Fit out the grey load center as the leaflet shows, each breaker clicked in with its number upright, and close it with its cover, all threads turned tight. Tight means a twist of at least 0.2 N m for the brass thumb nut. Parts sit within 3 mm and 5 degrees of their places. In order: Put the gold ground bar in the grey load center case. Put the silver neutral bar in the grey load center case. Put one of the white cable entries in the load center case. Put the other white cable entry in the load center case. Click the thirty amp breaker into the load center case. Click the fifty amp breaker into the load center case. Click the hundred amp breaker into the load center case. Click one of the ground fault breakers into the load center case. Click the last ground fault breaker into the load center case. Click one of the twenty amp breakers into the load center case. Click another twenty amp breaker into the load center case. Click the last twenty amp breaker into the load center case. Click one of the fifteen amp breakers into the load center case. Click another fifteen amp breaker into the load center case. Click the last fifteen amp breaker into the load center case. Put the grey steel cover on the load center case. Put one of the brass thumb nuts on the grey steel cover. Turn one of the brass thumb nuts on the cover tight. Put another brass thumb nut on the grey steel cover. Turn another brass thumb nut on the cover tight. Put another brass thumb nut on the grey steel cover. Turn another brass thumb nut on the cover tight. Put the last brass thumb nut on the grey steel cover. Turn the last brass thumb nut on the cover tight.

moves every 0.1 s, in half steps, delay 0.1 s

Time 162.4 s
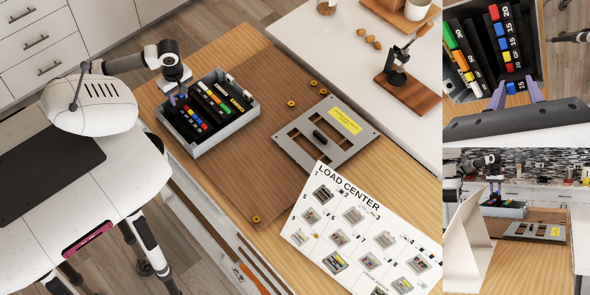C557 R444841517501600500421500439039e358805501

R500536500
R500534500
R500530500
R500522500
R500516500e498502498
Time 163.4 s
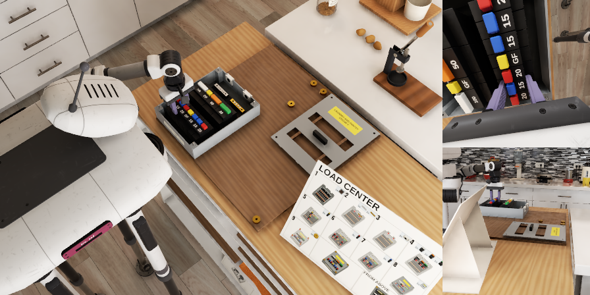C557 R444852517501600500421501439039e356810502

hold
R500512500
R500502500
R500498500
R500494500
hold
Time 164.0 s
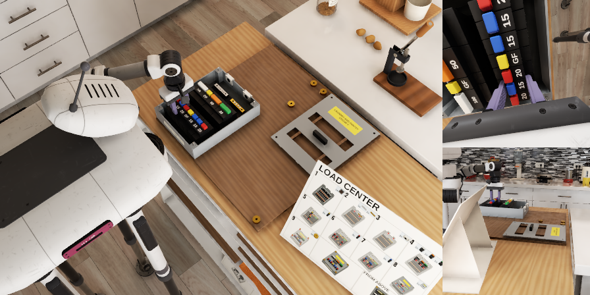C557 R444852517501600500421500439039e356810502

hold
R500500500
R500504500500500500511
R500506500
hold
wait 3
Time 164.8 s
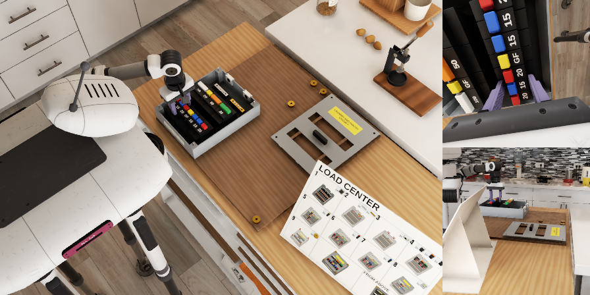C557 R445852517501600500421501439049e357810502

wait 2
R498494498
R498480498
R498462498
R506450496500500500493
R543454489
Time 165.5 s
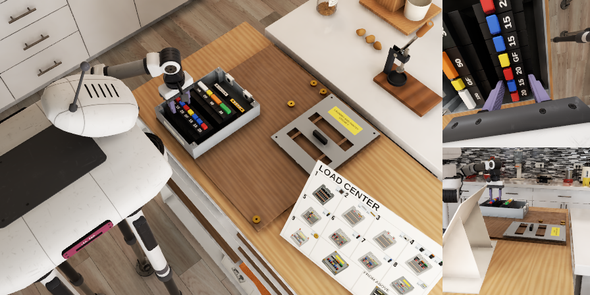C557 R444848517501600500421500439050e357808502

R584466480500500500485
R619482471
R633494466500500500493e624464582
R639500464e642484585
R641502464e651498577
